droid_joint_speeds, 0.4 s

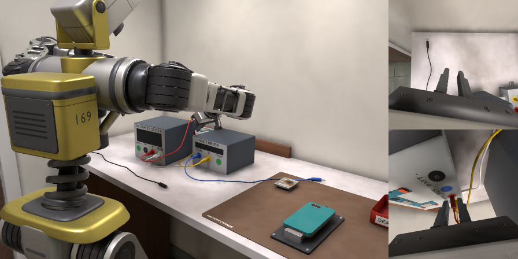R joints 74 17 -82 51 -72 47 -47, 637 -9 76, 29 66 -69, -92 40 0, 20. L joints 107 42 -109 115 -106 96 127, 450 232 160, 28 41 -87, 82 -57 0, 21. Torso joints 382. Base. Camera -564 -571 435, 87 41 -26, 43 -90 0

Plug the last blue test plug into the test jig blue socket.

[0.01, 0.10, 0.00, 0.12, -0.01, 0.00, 0.04, 0.77, 0.00, 0.00, 0.00, 0.00, 0.00, 0.00, 0.00, 0.81, 0.000, 0.000, 0.000, 0.000]
